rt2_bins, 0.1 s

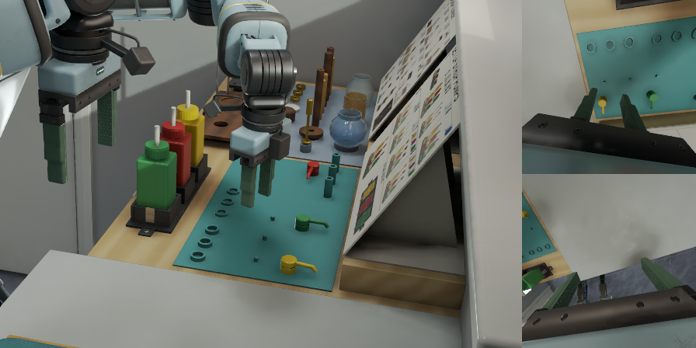R 443 -263 308, 0 -1 -100, 0 -100 1, 110. L 564 82 119, -1 0 -100, 25 97 0, 42. Base. Camera 887 -1062 717, -24 87 -43, 95 30 6

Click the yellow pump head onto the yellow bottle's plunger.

0 128 128 128 128 128 128 0 142 124 117 128 128 141 157 128 128 128
